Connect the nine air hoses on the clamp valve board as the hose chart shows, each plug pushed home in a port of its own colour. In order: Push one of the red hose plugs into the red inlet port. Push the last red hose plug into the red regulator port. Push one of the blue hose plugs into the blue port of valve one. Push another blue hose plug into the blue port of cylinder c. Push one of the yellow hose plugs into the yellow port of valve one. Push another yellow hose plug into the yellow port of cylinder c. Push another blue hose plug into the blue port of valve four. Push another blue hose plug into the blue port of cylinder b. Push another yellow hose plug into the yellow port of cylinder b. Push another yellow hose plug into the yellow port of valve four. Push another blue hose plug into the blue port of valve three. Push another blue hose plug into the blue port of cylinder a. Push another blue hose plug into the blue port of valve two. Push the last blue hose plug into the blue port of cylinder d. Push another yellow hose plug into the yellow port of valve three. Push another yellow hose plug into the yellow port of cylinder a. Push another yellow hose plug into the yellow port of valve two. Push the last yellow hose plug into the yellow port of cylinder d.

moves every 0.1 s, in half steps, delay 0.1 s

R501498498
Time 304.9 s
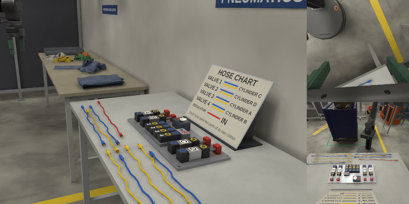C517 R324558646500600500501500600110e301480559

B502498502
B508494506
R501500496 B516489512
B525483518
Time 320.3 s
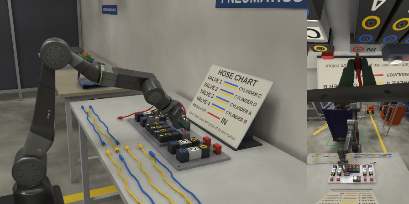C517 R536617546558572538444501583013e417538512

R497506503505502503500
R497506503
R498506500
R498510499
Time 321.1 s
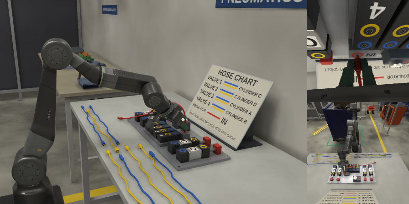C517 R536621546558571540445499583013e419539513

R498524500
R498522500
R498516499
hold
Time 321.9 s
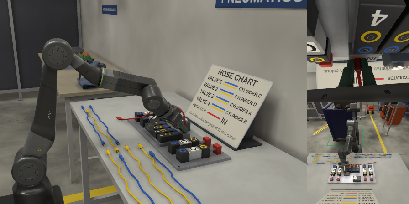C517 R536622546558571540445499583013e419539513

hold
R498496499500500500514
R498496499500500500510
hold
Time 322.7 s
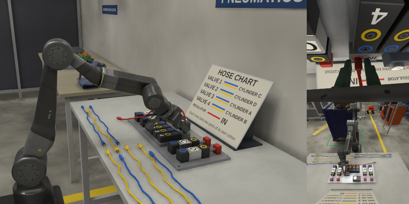C517 R536622546557572539445498583023e418538512

R451472492501514518500
R438480507502520526500
R433486521502522531500
R435490527502522532500
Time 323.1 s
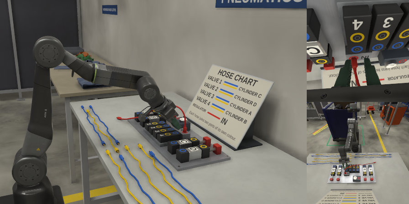C517 R524617545550580534456489589023e409536511

R436494533502522532500
R437494537502522532500
R438496538502522532500
R438498538504522532500
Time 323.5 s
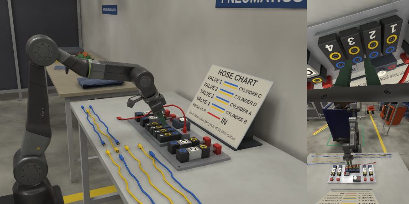C517 R511615553534590528476480595023e405535512

R440498540504522532500
R441498544502520534500
R444500547502520534500
R446500547504522532500
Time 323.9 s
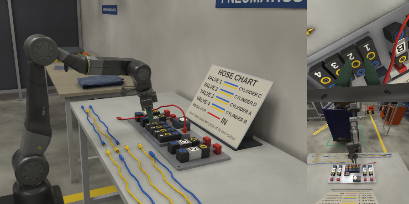C517 R497615562515595526497474597023e405536514

R446500549504522532500
R449500550504522532500
R452502553502522532500
R454504555502520532500
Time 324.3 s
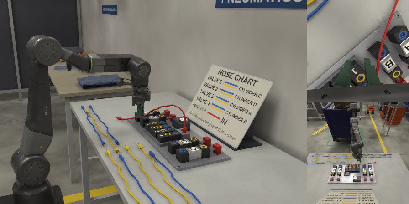C517 R486615573497596527521475594023e408537518

R455506559504520532500
R459504560504522532500
R461506559504522534500
R466508560504522532500
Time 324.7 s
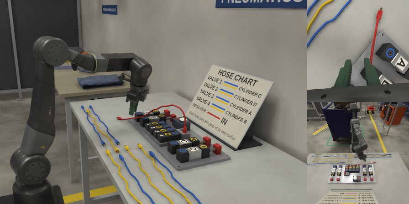C517 R477616586478593530541481589023e412538524

R468512562504522532500
R469514564504522532500
R472520563504522532500
R477524557503522530500
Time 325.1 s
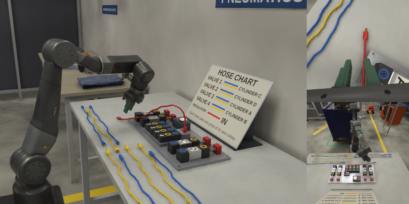C517 R470620600462585537559491580023e418542530

R484528541502516524500
R489526523501510514500
R496516509
hold
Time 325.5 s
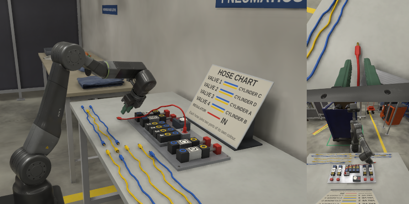C517 R467626608454578542568501573023e422544535

hold
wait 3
R499500496
hold
hold
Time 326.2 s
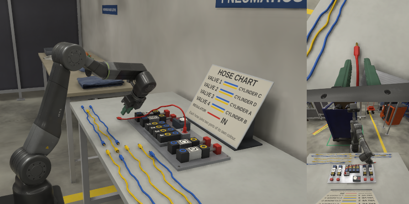C517 R467626608454578543568500573023e422544534

hold
R475510517500506500500
R455522534500512500500
R459528533
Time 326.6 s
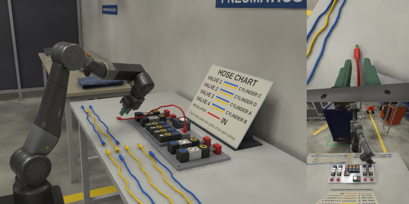C517 R462629612456578544571500570023e420543535

R476530520
R488528511
R495520503
hold
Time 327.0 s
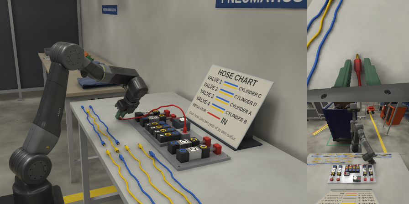C517 R459635615456578545572500570023e420544537

R499500496
hold
hold
R500498498502500500476
hold
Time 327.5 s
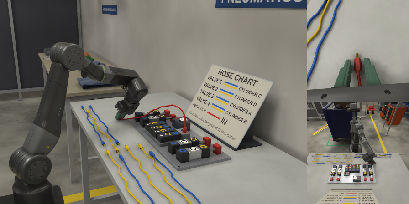C517 R459635615456578545572500570023e420544537

hold
hold
hold
hold
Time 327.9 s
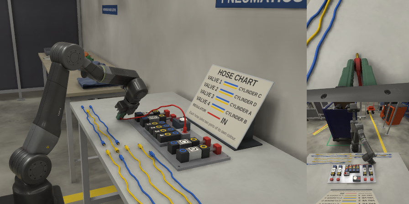C517 R459635615456578545572500570014e420544537

hold
hold
R504480493494500493500
R511460485490498486500
R524450471484494477500
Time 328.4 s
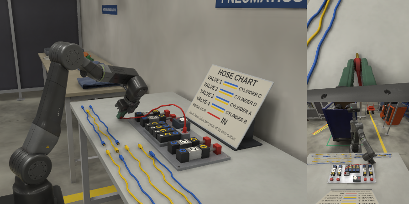C517 R460631614460581542571499570013e418543536

R538452462481494472500
R549458457478494470500
R557462457478492469500
R562470462477492467500
